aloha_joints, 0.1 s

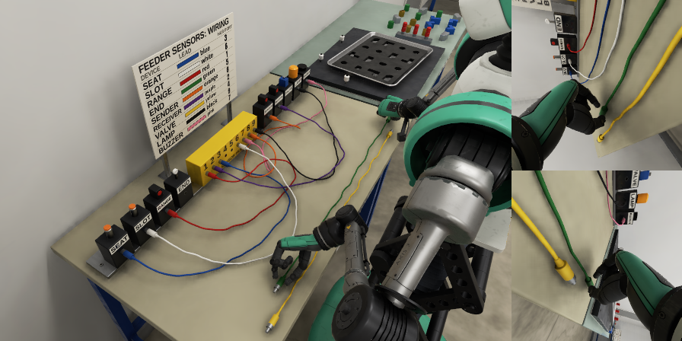R joints 16 91 -78 124 -17 -71 76, 270 -481 23, 1 -71 -71, 100 1 1, 8, tips 15 30 124, 16 63 125, 6 43 73, -10 40 66, -22 39 59. L joints 7 64 -66 130 -21 -97 59, 269 326 22, -1 71 -71, -100 -2 0, 9, tips 15 -30 124, 16 -64 125, 7 -44 73, -10 -40 66, -21 -39 59. Torso joints 384. Base. Camera 55 764 840, 40 -61 -69, -84 -55 -1
[0.123, 1.124, -1.154, 2.266, -0.366, -1.691, 1.037, 0.09, 0.015, -0.030, 0.124, 0.016, -0.064, 0.125, 0.007, -0.044, 0.073, -0.010, -0.040, 0.066, -0.021, -0.039, 0.059, 0.287, 1.580, -1.353, 2.173, -0.301, -1.233, 1.324, 0.08, 0.015, 0.030, 0.124, 0.016, 0.063, 0.125, 0.006, 0.043, 0.073, -0.010, 0.040, 0.066, -0.022, 0.039, 0.059, 0.384, 0.000, 0.000, 0.000]

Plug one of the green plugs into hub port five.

[0.118, 1.111, -1.159, 2.240, -0.378, -1.676, 1.046, 0.12, 0.015, -0.028, 0.125, 0.016, -0.065, 0.126, 0.007, -0.044, 0.074, -0.010, -0.040, 0.067, -0.021, -0.039, 0.060, 0.280, 1.553, -1.358, 2.143, -0.314, -1.231, 1.331, 0.08, 0.015, 0.032, 0.124, 0.016, 0.061, 0.125, 0.006, 0.044, 0.073, -0.010, 0.040, 0.065, -0.021, 0.039, 0.059, 0.384, 0.000, 0.000, 0.000]
